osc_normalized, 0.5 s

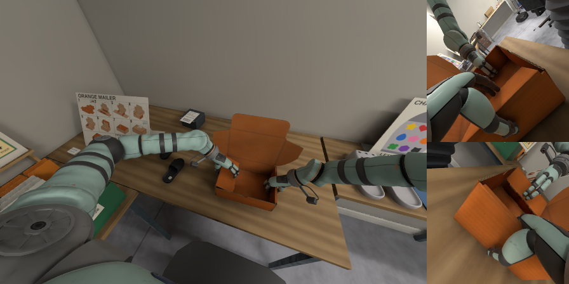R 447 -100 834, 0 0 -100, -2 100 0, 3, tips 13 31 103, 18 46 104, 3 48 103. L 437 101 884, 0 -13 -99, -4 99 -13, 63, tips 13 -2 104, 18 -77 105, 4 -78 105. Base. Camera 109 29 1425, 65 25 -71, 33 -94 -2

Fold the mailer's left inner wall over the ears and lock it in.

[0.000, -0.002, 0.000, 0.000, 0.000, 0.000, 0.99, 0.000, 0.000, 0.000, 0.000, 0.000, 0.000, 0.000, 0.000, 0.000, 0.002, -0.007, -0.036, 0.173, -0.005, 0.003, -0.55, 0.000, 0.000, 0.000, 0.000, 0.000, 0.000, 0.000, 0.000, 0.000, 0.000, 0.000, 0.000]
